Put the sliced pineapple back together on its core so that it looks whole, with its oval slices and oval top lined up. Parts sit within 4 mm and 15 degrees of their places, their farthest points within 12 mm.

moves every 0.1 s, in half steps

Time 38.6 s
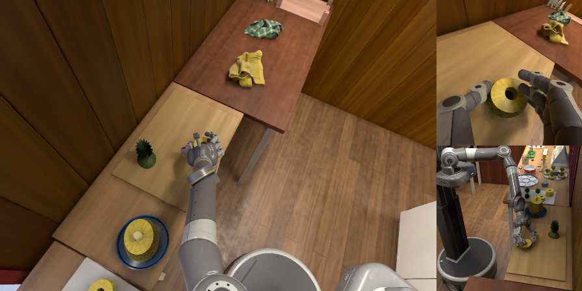C560 R510721376500560580597479516053t500452676i530526677m500529677r470552679e515625239

R489430479499488499500t500515498i500502500
R481436464499478499500t500514498m500500501r500479497e498480443
R477450454500470500500t500513498r500477497e500514424
R472464447501466501500r500476497
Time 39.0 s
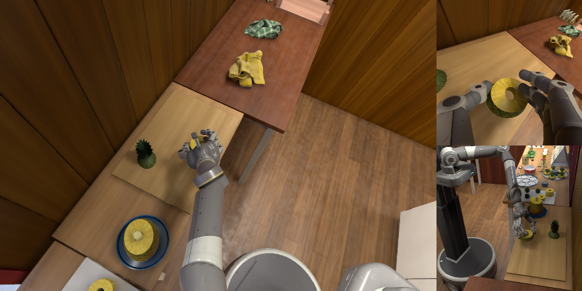C560 R505708367485561578592479534054t500452676i530528676m500529677r470552679e514621227

R471472443500464500500
R469468445500464500500m500501500
R471472446500464500500
R469474448501464501500
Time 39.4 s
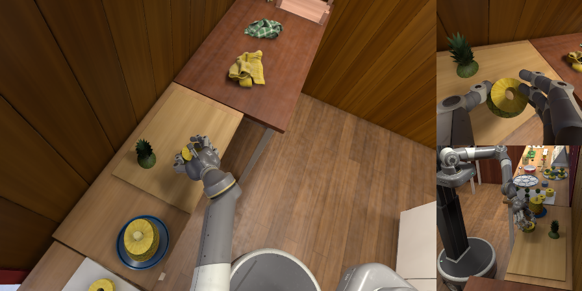C560 R498702355464561571579479557054t500452676i530528676m500529677r470552679e516630212

R468476446500464500500
R469476445500464500500
R471476446500466500500
R471476446500464500500
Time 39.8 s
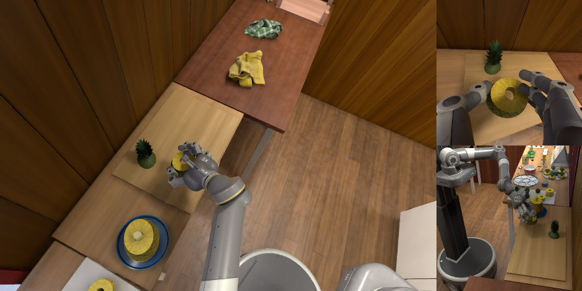C560 R491696342447560560561478576054t500452676i530528676m500529677r470552679e519634205

R469474448499464501500
R469476448499464501500
R468476446499464499500
R468474443499468499500e504500490
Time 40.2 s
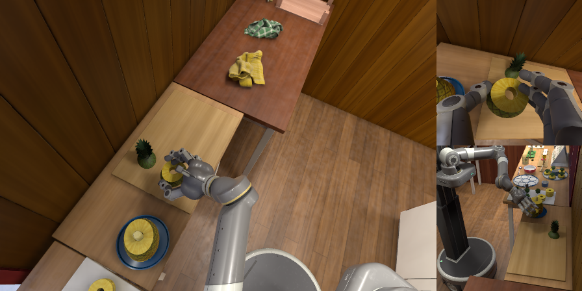C560 R483690330433560543539478590054t500452676i530528676m500529677r470552679e519634203

R468476446499474501500
R474482457499482501500
R483488471
R491494486
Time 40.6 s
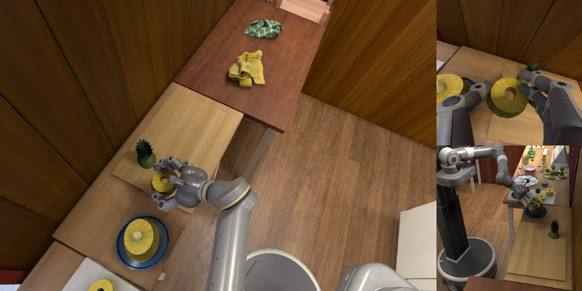C560 R478686321429560536529479593054t500452676i530528676m500529677r470552679e520633199

R498498496
hold
hold
R495500487500498500500
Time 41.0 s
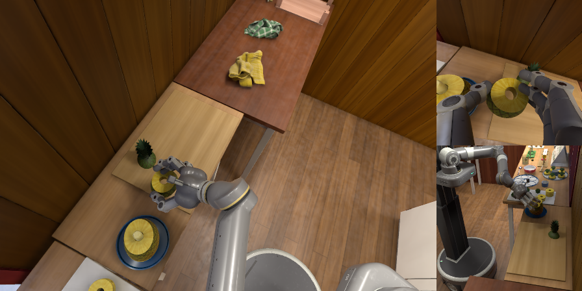C560 R478686320429560536529479593054t500452676i530528676m500529677r470552679e521632198

R489500468500494500500
R481500447501486501500
R476500432503478503500e517514461
R470502421503472503500e518518462
